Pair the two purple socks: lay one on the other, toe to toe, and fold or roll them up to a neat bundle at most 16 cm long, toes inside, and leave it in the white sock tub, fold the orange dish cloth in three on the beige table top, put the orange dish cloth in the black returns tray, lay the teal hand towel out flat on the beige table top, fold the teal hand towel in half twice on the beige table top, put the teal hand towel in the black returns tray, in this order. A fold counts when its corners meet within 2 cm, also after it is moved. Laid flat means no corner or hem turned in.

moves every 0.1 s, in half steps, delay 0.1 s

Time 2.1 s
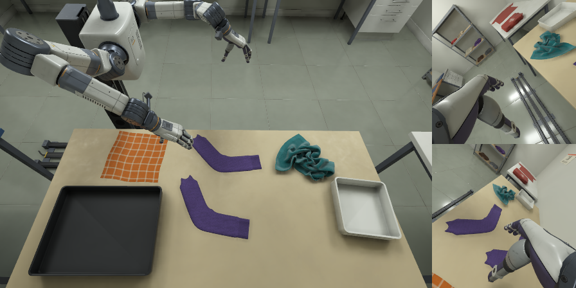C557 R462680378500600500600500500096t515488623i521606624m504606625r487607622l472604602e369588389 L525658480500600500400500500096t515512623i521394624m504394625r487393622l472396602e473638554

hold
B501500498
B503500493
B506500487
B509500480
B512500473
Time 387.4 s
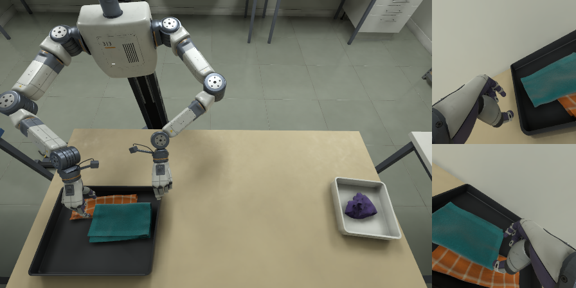C557 R378713321512599494501494400039t514509624i515584625m506543575r490540566l479539559e307657402 L445713336493595471482528594022t515479624i515427625m507457574r490460566l479461560e500658433

R467498507500508500500 B498489522
R463500504500508500500 B497489523
R463502502500510500500 B497489523
R461500503500510500500 B498488524
R463500502500510500500 B497488524
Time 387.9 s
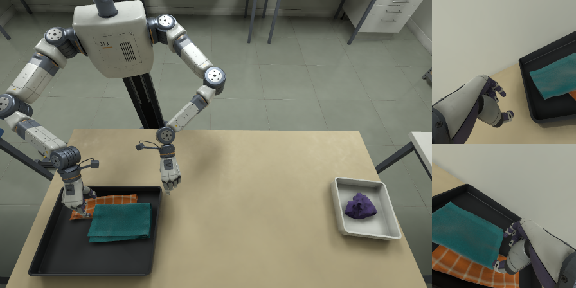C557 R378713322512599494500494400039t514509624i515584625m506543575r490540566l479539559e304658398 L453713342496595470474528592022t515479624i515427625m507457574r490460566l479461560e500659443

R462500501502510499500e475492509 B496489524
R461498503500510500500e475490509 B496488524
R461498503500510500500 B496488525
R461502503500510500500 B496488525
R460502499500510500500 B496488525
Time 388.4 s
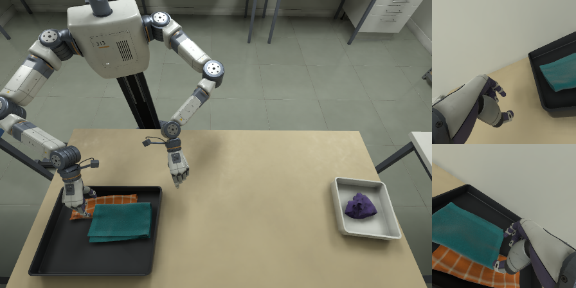C557 R378713322513599494501494400039t514509624i515584625m506543575r490540566l479539559e301656393 L461713349499595470465528590022t515479624i515427625m507457574r490460566l479461560e498658453

R461502499500510500500 B496488525
R462500501500510500500 B495489524
R462498501501510502500 B495489524
R460498501501510502500 B495489524
R461500497500510500500 B494489525
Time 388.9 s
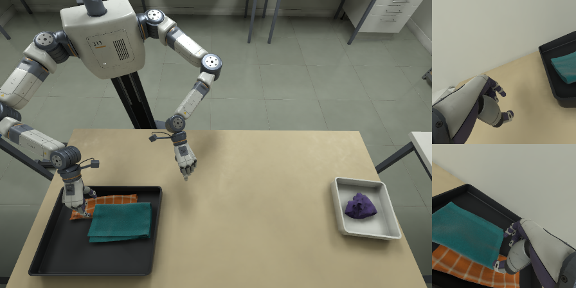C557 R378713322512599494501494400039t514509624i515584625m506543575r490540566l479539559e298656387 L470713358502595470456528585022t515479624i515427625m507457574r490460566l479461560e495658467

R461500497500510500500 B495489524
R463500496500510500500 B495489524
R463502496500510500500 B494490523
R463500498500510500500 B494490523
R463498498500510500500e479488505 B494490523
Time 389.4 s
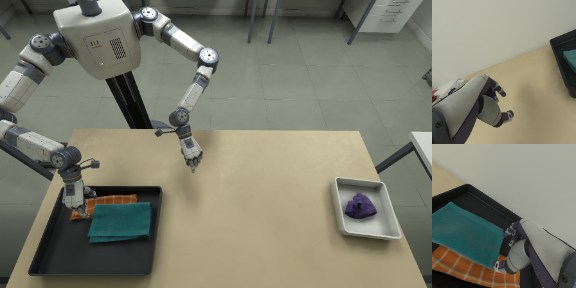C557 R378713322512599494501494400039t514509624i515584625m506543575r490540566l479539559e296656384 L475713367504595470449528582022t515479624i515427625m507457574r490460566l479461560e492658477

R465500495500510500500 B494491522
R466500495500508500500 B495492521
R468502494500508500500 B495492520
R468502494500508500500 B494492520
R469500496500508500500 B494492519
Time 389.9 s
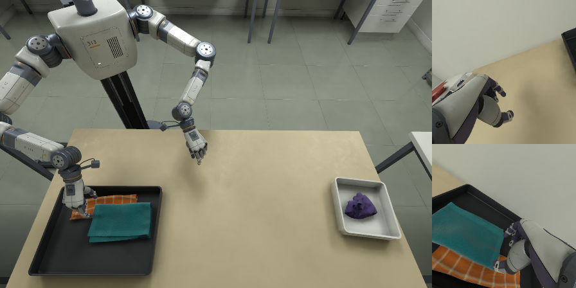C557 R379713322512599494501494400039t514509624i515584625m506543575r490540566l479539559e295654380 L481713376507595471443528577022t515479624i515427625m507457574r490460566l479461560e489658487

R469498496500508500500 B495492519
R471500495500508500500 B495493518
R475502494500506500500 B495494517
R475500494500506500500 B495494516
R475500496500506500500 B495495515
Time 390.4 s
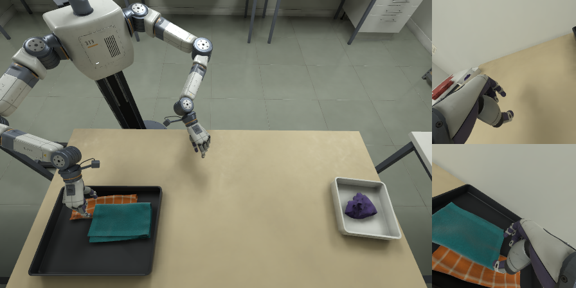C557 R379713322512599494501494400039t514509624i515584625m506543575r490540566l479539559e294653377 L484713385509595471438528573022t515479624i515427625m507457574r490460566l479461560e485658496

R475500496500506500500 B496495514
R480500496500506500500 B496495513
R483500493 B496496512
R482500496500504500500 B497496511
R482498496500504500500 B497497509
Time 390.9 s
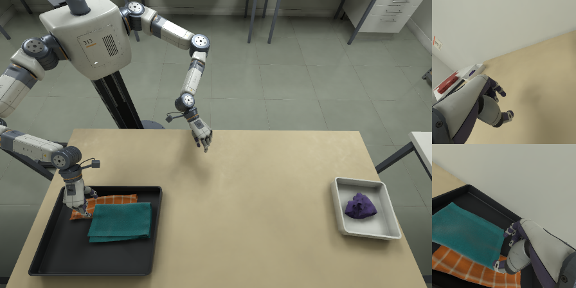C557 R379713322512599494501494400039t514509624i515584625m506543575r490540566l479539559e294652375 L487713392510595472434528570022t515479624i515427625m507457574r490460566l479461560e481658503

R486500496500504500500 B497497508
R489500498500504500500 B497497508
R490502497 B497498507
R491500499500502500500 B499498505
R493500498 B499498504
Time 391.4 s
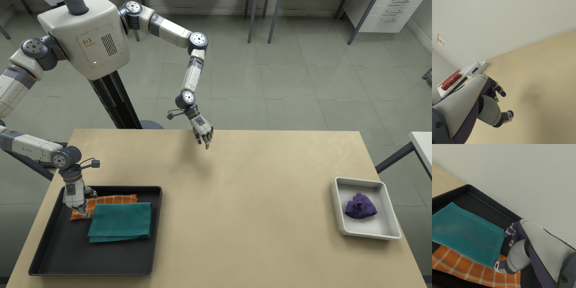C557 R379713322512599494501494400039t514509624i515584625m506543575r490540566l479539559e293652374 L488713396511595472432528568022t515479624i515427625m507457574r490460566l479461560e479658507

R495502498 B499499503
hold
R498498501500502500500
hold
hold
